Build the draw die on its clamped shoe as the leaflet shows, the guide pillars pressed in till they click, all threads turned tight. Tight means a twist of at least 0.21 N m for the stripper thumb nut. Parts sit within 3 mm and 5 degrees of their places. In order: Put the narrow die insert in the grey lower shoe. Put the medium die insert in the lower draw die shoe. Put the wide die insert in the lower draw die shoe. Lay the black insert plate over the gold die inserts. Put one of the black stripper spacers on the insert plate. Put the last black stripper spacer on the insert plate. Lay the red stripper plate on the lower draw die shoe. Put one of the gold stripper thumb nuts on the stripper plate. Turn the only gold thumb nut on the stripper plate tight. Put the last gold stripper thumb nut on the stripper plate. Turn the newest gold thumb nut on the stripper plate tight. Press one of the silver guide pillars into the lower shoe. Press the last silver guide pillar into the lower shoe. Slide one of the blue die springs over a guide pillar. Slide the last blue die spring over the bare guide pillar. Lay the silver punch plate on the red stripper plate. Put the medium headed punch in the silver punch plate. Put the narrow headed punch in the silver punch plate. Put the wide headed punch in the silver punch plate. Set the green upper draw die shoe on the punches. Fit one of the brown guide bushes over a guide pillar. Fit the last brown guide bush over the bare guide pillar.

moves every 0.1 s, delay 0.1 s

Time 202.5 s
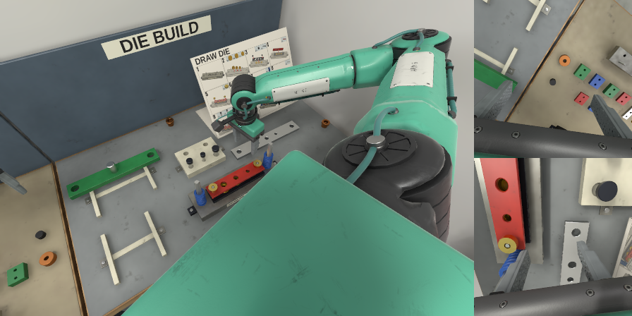C552 R512651381504600503433500575066e597566364 L378611301500600500444500417110e359571210 E453553

R532516538499509502500
R530516537499509502500
R528516534499508501500
R524516529500506501500
R517514520500504501500
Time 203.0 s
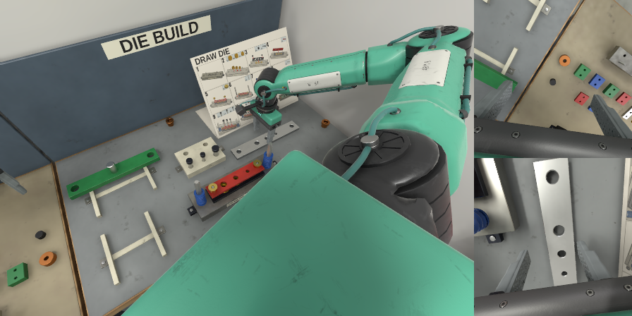C552 R528660400501600500445500584066e601564361 L378611300500600500444500417110e359571210 E453553

R510510511500503501500
R504505503
hold
hold
R500498499
